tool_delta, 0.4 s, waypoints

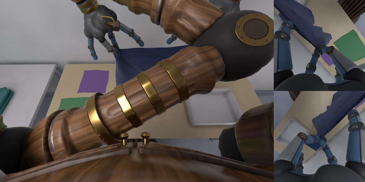R 260 341 411, -17 99 0, -1 0 100, 0, tips 0 -11 173, 122 0 175, 1 9 172, -116 0 177. L -92 358 397, 31 95 1, 4 0 -100, 0, tips 0 11 183, 116 0 177, 0 -8 183, -116 0 177. Base. Camera 1704, 0 88 47, 100 0 0

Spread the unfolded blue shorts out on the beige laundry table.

R496495516501500498500t500518487i500500499m499475480r500500500 L502501491500494501500t500461472i500500500m500552459r500500500
